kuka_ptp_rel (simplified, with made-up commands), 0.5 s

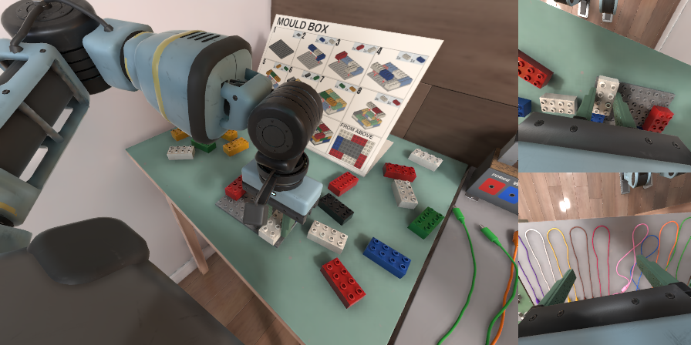R joints 147 80 -85 120 -72 112 -136, 379 -400 156, 0 -1 -100, 0 100 -1, 110. L joints 143 40 -105 125 102 -80 79, 408 147 35, -1 0 -100, 5 100 0, 31. Torso joints 320. Base. Head 35 44. Camera 209 47 374, 59 41 -69, 57 -82 0

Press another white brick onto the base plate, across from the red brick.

L: PTP_REL {A1 -0.69, A2 -1.16, A3 0.00, A4 -1.70, A5 -0.33, A6 0.14, A7 -0.49}
L: GRIP(0.3)
